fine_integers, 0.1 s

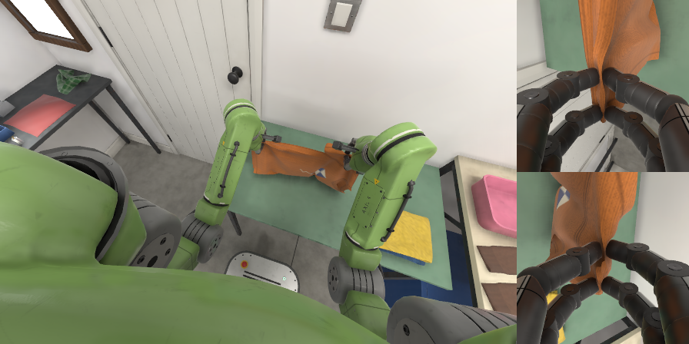R 495 -157 1075, 53 0 -85, 85 0 53, 0, tips 18 -6 147, 18 9 147, -18 5 148, -18 -11 147. L 507 156 1012, 47 0 -88, -88 -1 -47, 0, tips 19 6 147, 18 -9 148, -18 -7 148, -18 9 147. Base. Camera 95 20 1564, 46 15 -87, 30 -95 0
49503,-15681,107454,19042,19099,5501,0,1775,-615,14732,1842,907,14706,-1842,498,14790,-1842,-1108,14740,50731,15582,101225,-19585,19390,-4814,0,1949,569,14699,1842,-946,14769,-1842,-664,14755,-1842,893,14711,0,0,0

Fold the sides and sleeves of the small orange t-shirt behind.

48087,-15722,105862,19394,19446,5024,0,1851,2377,12856,1842,-3153,11855,-1842,-3659,11635,-1842,3014,11883,49412,15574,99640,-19853,19674,-4349,0,1844,-2360,12825,1842,3313,11792,-1842,3462,11700,-1842,-3157,11870,-12,12,-6
